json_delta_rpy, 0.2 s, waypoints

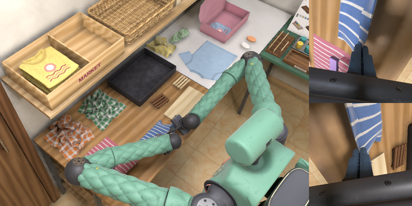R 556 -162 892, 53 3 -85, 85 4 53, 2. L 546 2 893, 53 4 -84, -84 -7 -54, 2. Base. Camera -25 700 2474, 39 -46 -80, -73 -68 4

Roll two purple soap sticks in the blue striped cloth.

{"right": {"position": {"x": -6.8, "y": -0.7, "z": -26.1}, "rotation": {"roll": 0.4, "pitch": -4.0, "yaw": -0.1}}, "left": {"position": {"x": -6.6, "y": -0.7, "z": -25.7}, "rotation": {"roll": 0.4, "pitch": -3.7, "yaw": -0.1}, "grip": 0.00}, "base": {"forward": 0.0, "left": -0.1, "turn_left": 0.0}}
